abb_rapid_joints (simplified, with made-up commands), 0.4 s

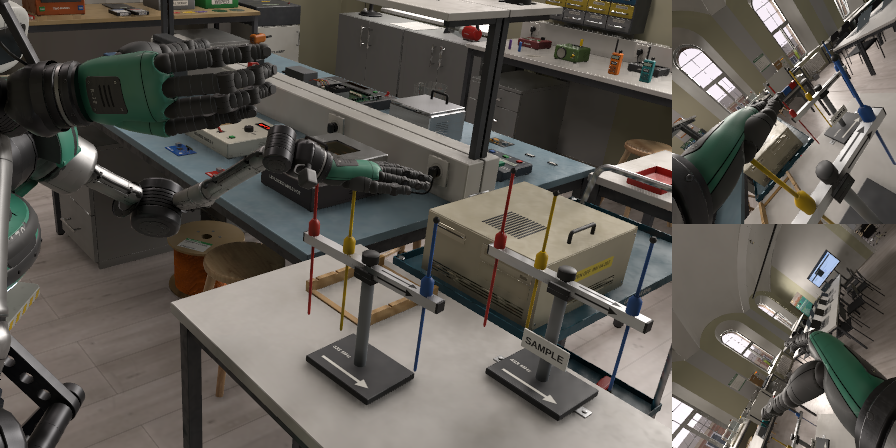R joints 62 40 -7 137 25 -85 123, 439 -199 682, 76 63 15, 62 -77 10, 96, tips 15 -12 123, 21 106 124, 4 106 125, -13 107 122, -28 104 102. L joints 42 31 -20 104 6 -76 37, 631 274 315, 45 12 -88, -85 -23 -47, 29, tips 56 -104 74, 27 -142 100, 5 -153 102, -17 -144 98, -40 -122 85. Torso joints 331. Base. Camera 558 -868 822, 0 91 -42, 100 4 7
T_ROB_R: MoveAbsJ [61.6,39.5,-7.2,137.1,24.9,-85.0,123.2], v10, fine, tool0;
T_ROB_R: g_MoveTo 96.0;
T_ROB_R: Set_thumb [15.0,-12.0,123.1];
T_ROB_R: Set_index [21.1,105.6,124.2];
T_ROB_R: Set_middle [4.0,106.3,125.3];
T_ROB_R: Set_ring [-12.5,106.7,121.6];
T_ROB_R: Set_little [-28.1,104.4,102.2];
T_ROB_L: MoveAbsJ [42.2,31.4,-20.4,104.2,6.0,-76.1,36.6], v10, fine, tool0;
T_ROB_L: g_MoveTo 28.7;
T_ROB_L: Set_thumb [55.9,-103.7,74.0];
T_ROB_L: Set_index [26.7,-141.5,99.6];
T_ROB_L: Set_middle [4.5,-153.4,101.9];
T_ROB_L: Set_ring [-17.3,-144.3,97.8];
T_ROB_L: Set_little [-40.1,-122.4,85.1];
Set_torso [331.3];
Set_base [0.0,0.0,0.0];

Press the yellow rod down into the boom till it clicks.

T_ROB_R: MoveAbsJ [61.6,39.4,-7.5,136.8,24.6,-84.9,123.2], v10, fine, tool0;
T_ROB_L: MoveAbsJ [41.1,31.5,-20.5,104.0,5.4,-74.8,37.1], v20, fine, tool0;
T_ROB_L: g_MoveTo 29.1;
T_ROB_L: Set_thumb [55.6,-103.4,74.7];
T_ROB_L: Set_index [26.9,-143.7,96.2];
T_ROB_L: Set_middle [4.7,-152.9,102.2];
T_ROB_L: Set_ring [-17.2,-144.4,97.7];
T_ROB_L: Set_little [-40.2,-122.4,85.1];
Set_base [0.1,0.1,0.0];
